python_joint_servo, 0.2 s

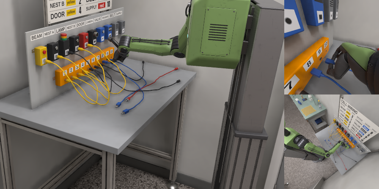R joints 8 47 76 -68 115, 488 -629 72, 49 -18 -85, -27 -96 5, 4, tips 19 33 107, 19 60 108, 7 45 62, -10 43 55. Torso joints 783. Base. Camera 200 1167 676, 6 -92 -40, -99 -9 6
arm.servo_j([0.147, 0.821, 1.325, -1.189, 2.015])
arm.gripper.move(0.004)
arm.move_thumb(0.019, 0.033, 0.107)
arm.move_index(0.019, 0.060, 0.108)
arm.move_middle(0.007, 0.045, 0.062)
arm.move_ring(-0.010, 0.043, 0.055)
torso.move(0.783)
base.move(0.000, 0.000, 0.000)

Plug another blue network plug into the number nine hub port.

arm.servo_j([0.181, 0.810, 1.291, -1.183, 1.984])
arm.gripper.move(0.000)
arm.move_thumb(0.020, 0.042, 0.103)
arm.move_index(0.020, 0.051, 0.103)
arm.move_middle(0.007, 0.045, 0.063)
arm.move_ring(-0.010, 0.042, 0.056)
